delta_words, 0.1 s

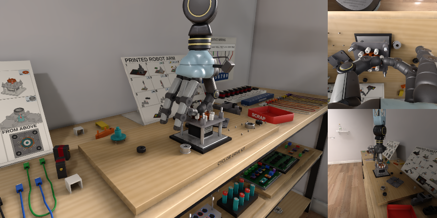R 93 177 547, 0 100 -1, -80 0 -59, 4, tips 0 -15 158, 30 97 176, 0 12 161, -30 95 176. Camera 293, 0 29 96, 100 1 0

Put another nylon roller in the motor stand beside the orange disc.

R down 7 close 4t500508496i500500500m500489493r500500500
